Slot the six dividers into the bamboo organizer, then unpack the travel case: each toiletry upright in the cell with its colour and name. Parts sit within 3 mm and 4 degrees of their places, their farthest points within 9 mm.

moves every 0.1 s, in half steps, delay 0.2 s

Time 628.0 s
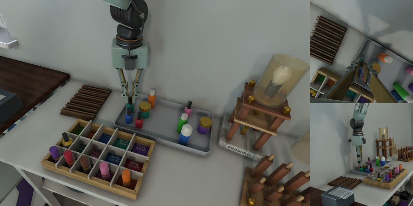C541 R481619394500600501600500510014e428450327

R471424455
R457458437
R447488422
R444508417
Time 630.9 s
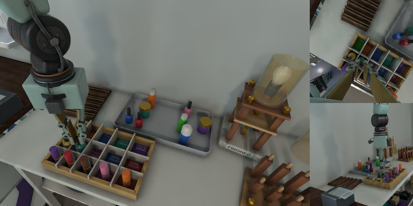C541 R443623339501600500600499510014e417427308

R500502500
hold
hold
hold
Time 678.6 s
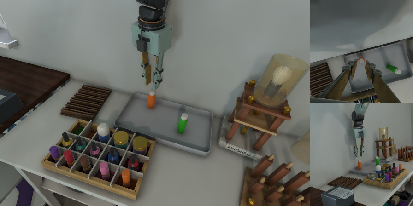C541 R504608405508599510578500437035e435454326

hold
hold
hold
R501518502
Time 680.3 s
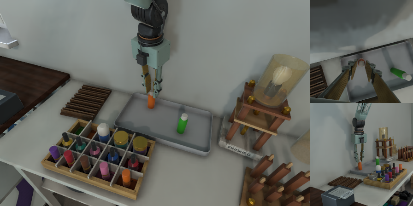C541 R504620405509599511578500437026e437459328

hold
hold
hold
R489482490500502500500
R475464476500506500500
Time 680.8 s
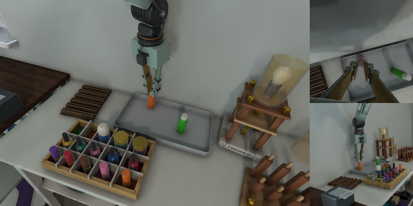C541 R504620405509599511578500437022e437459328

R452450455500510500500
R433450441498514501500
R424448435497514502500
R423450433498514504500
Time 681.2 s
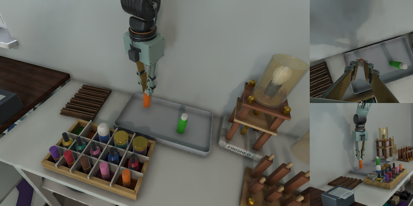C541 R494611397511599512573500431022e429446322

R425454432496514505500
R424454430496516505500
R422454431496516505500
R422454431495514503500
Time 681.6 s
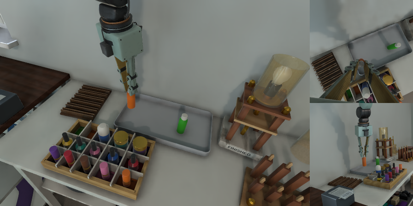C541 R478600382513599512564501423022e417429311

R423454433495514503500
R422456431496516505500
R422466431496516505500
R426484434496514505500
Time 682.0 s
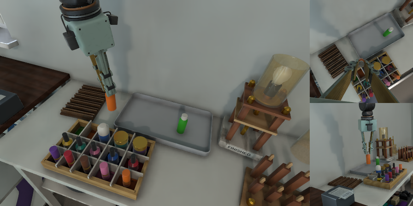C541 R460590367514599510555501417022e404415299

R443532449495512503500
R464576466495508503500
R484586486
R494564494
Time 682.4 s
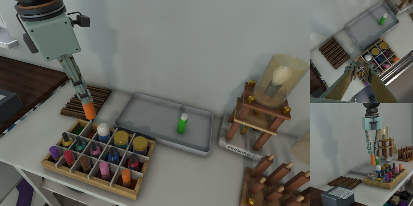C541 R448596356514599508548501412022e399413297

R497534499
R500516500
hold
hold
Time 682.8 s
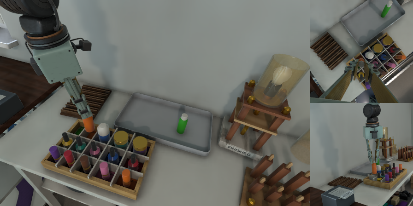C541 R447605355513599507547500412022e404418303

hold
R500512500501500502500
R500528500
R501542502
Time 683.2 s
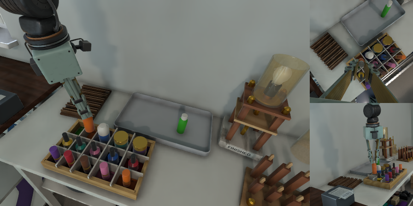C541 R447606355512599507547500412022e404418304

R500544500
R500536500
R500526500
R499514498
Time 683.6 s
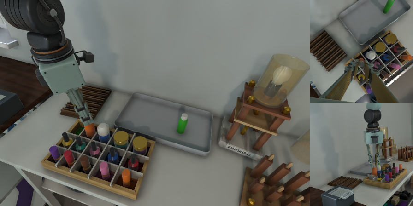C541 R447616355512599507547501412022e409424309

R500510500500500500510
R500502500500500500509
hold
hold
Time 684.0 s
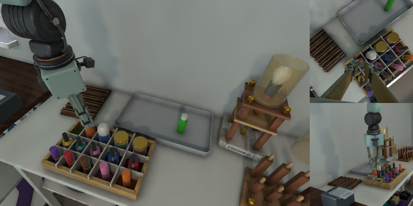C541 R447618355512599507547501412025e410425311

hold
hold
R500480500
R506460501
R531446504
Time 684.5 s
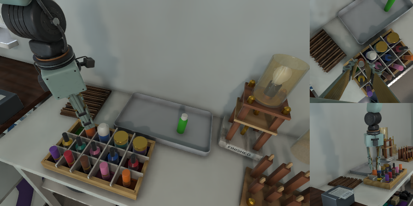C541 R447616355512599507547501412031e409424310

R563452512499500503500
R586470516496500505500
R597490518496500505504
R603500519498502504500
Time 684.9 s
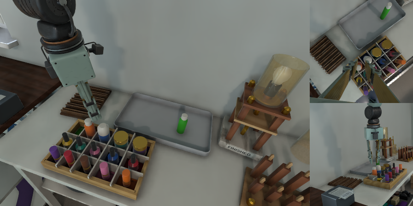C541 R459606357510599507548501412031e411422304

R601498516498502501500
R602500517498500501500
R602502517
R602502517500500500500
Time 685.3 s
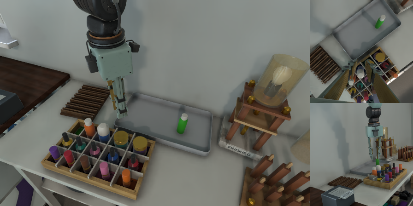C541 R481606361506600504547501412035e424429304

R600500518500500500500
R603500519497500499500
R602500517497500499500
R602502517500500500500
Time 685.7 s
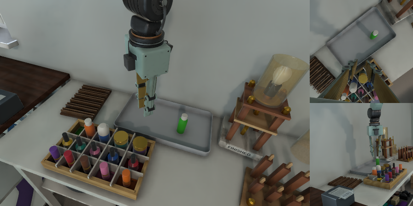C541 R503605365503600502548501412035e437439306

R601504516500500500500
R600508518
R596510519499502498500
R575514513
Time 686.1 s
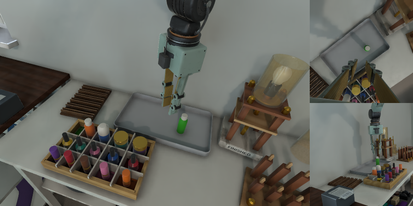C541 R525606368500600501548501412035e450452308

R550518508501500497500
R524514504
R507510503
hold
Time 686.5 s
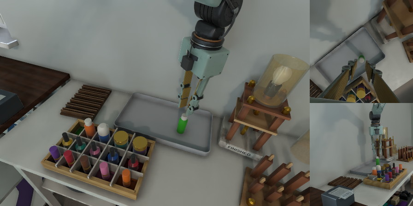C541 R537609370499600500547500412035e458462310

hold
hold
R501516502500500500500
R499534503
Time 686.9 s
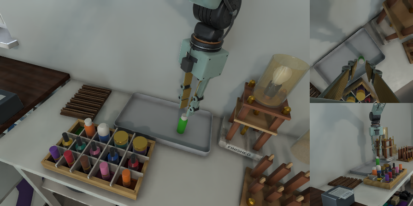C541 R537609370500600500547500412035e457462310

R499544503
R500536500
R500524500
R500518500
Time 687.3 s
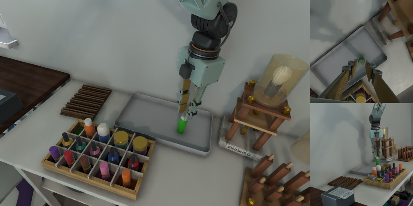C541 R537617371500600500547500412035e459466311

hold
hold
hold
R500500500500500500479
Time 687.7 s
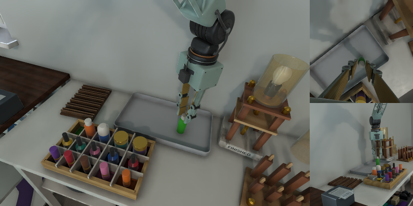C541 R537619371500600500547500412035e460467312

hold
hold
hold
hold
hold
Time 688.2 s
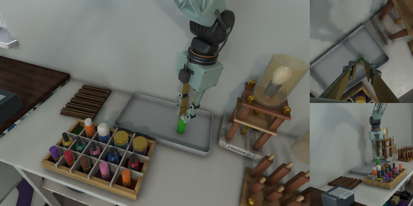C541 R537619371500600500547500412023e460467312

hold
hold
R492480498
R482460498
R451446494
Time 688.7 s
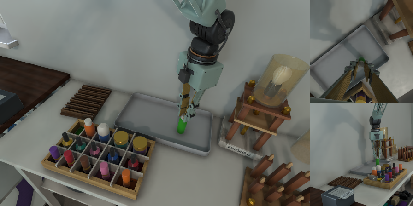C541 R537619371500600500547500412022e460467312

R425450491
R407454489
R403462487
R401470488
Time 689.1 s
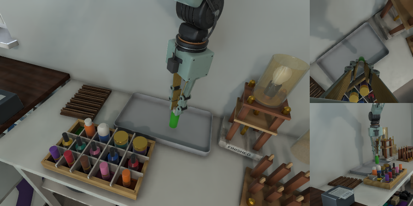C541 R522607369502600501547500412022e448451309

R401470488
R400470489
R400468489
R399470487
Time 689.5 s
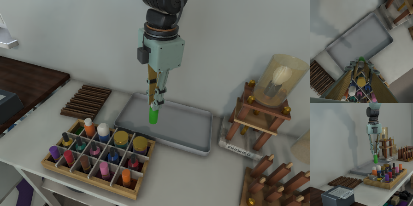C541 R500601366502600501547500412022e434437306

R400470486
R401470488
R401468488
R400470489
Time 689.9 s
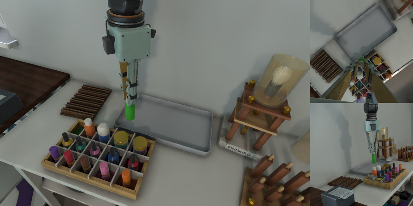C541 R478594364502600501547500412022e420425303

R400470489
R401470488
R401472488
R403490489
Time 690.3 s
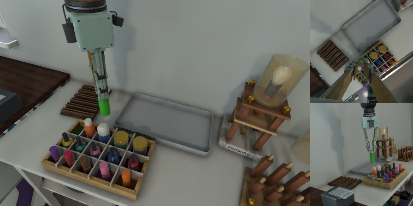C541 R456588361502600501547500412022e405416298

R411514491
R436554494
R462580496
R483582499
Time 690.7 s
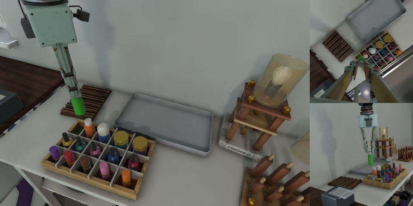C541 R438591359502600500547499412022e397413299

R494558499
R500530500
R500512500
hold
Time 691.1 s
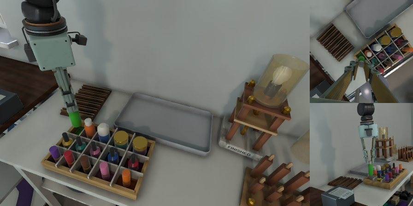C541 R436604359500600500547500412022e402419307

R500500500
hold
hold
R503514501
R503530501503500501500
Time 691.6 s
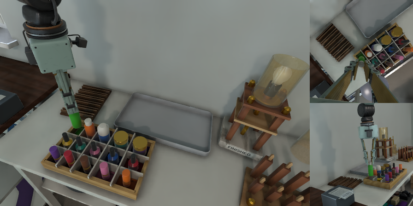C541 R435605359500600500547500412022e402419307

R503544501
R499546498
R500540500
R499526498
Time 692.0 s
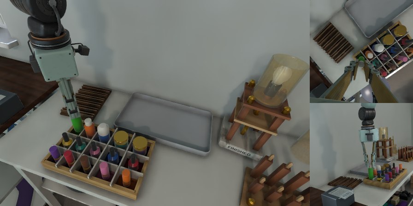C541 R436613359499600501547501412022e406424312

R499516498
R500508500500500500510
R501502502500500500508
hold
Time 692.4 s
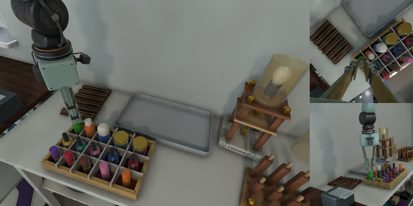C541 R436617359500600501547501412022e407427314

hold
hold
hold
R499484498
R499464498500500500540
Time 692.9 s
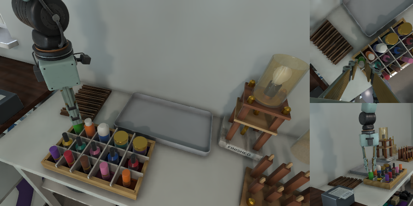C541 R436617359500600501547501412031e407427315

R500438500500500500540
R500422500500500500540
R500412500498500501540
R500414500497500499540
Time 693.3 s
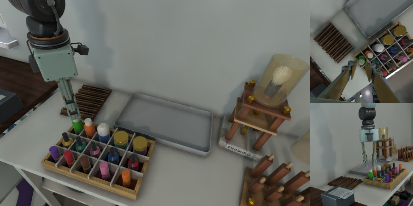C541 R436605359500600502547502412049e402419307

R501434502497500499526
R499456498
R500480500
hold
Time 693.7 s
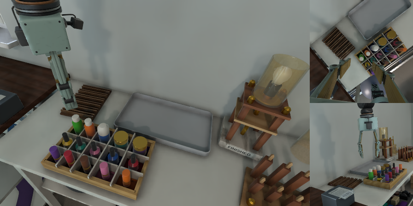C541 R436590359501600501547501412089e396412298

hold
hold
hold
hold
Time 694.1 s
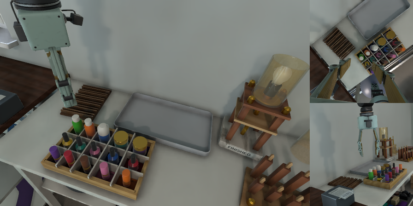C541 R436589359500600501547500412089e395412298

hold
hold
hold
hold
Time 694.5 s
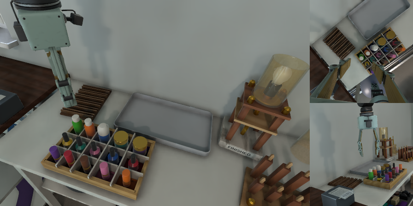C541 R436590359500600501547500412089e395412298

hold
hold
hold
hold
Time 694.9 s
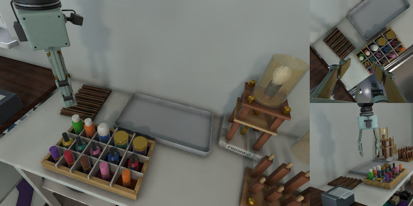C541 R436590359500600501547500412089e395412298

done
